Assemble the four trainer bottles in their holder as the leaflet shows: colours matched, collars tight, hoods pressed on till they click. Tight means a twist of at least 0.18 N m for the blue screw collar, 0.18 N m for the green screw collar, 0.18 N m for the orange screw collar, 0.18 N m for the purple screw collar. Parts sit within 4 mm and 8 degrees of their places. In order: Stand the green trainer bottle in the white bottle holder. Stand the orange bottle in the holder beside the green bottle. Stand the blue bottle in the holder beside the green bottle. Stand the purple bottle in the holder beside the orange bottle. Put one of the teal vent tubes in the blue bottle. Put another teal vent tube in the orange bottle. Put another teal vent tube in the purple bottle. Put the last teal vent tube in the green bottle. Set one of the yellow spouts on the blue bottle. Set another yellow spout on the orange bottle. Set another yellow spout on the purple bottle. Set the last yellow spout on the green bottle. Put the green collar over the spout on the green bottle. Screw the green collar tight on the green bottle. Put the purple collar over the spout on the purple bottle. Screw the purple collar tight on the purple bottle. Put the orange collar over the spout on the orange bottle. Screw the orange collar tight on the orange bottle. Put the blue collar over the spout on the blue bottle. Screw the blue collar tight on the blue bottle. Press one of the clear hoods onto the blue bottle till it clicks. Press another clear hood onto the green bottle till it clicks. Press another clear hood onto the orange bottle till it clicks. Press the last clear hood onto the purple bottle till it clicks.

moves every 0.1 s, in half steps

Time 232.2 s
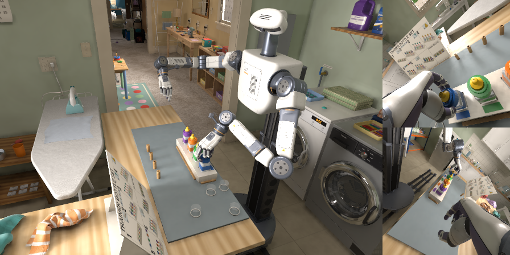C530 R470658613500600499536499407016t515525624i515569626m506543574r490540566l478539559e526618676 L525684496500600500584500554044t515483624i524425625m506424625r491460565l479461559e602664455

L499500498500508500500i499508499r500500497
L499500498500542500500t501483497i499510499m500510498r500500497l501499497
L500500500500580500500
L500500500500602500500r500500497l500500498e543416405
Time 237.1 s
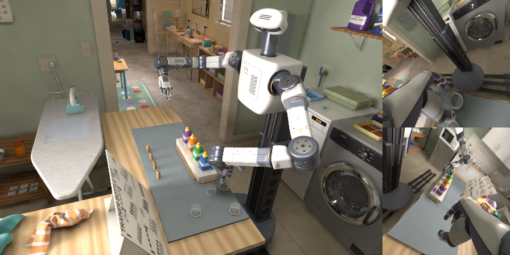C530 R470658613500600499536499407016t515525624i515569626m506543574r490540566l478539559e526618676 L548698473500600500452500412060t515490624i524416626m506416626r490460566l479461560e603623424

hold
hold
L500498500
L498498501
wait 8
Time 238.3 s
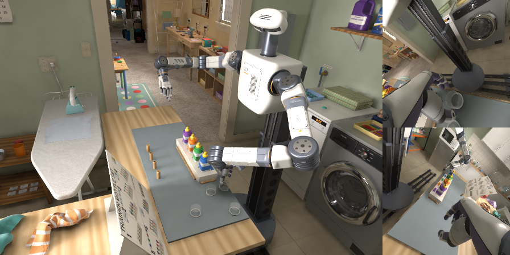C530 R470658613500600499536499407016t515525624i515569626m506543574r490540566l478539559e526618676 L548697473500600500452500412060t515490624i524416626m506416626r490460566l479461560e603623424

L500518500e494500501
L502536499t500495500i500505500m500506500
L500542500
L500534500i500505500m500506500
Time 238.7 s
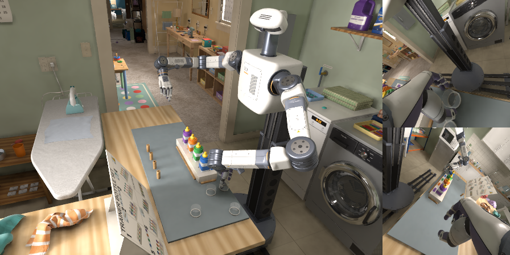C530 R470658613500600499536499407016t515525624i515569626m506543574r490540566l478539559e526618676 L548703473500600500452500412052t515487625i523420626m506420626r490460566l479461560e602625424

L500518500498500501500t500496500i500505500m500506500
Lt500496500i500505500m500506500
Lt500496500i500505500m500506500
L500500500t499496500i500505500m500506499
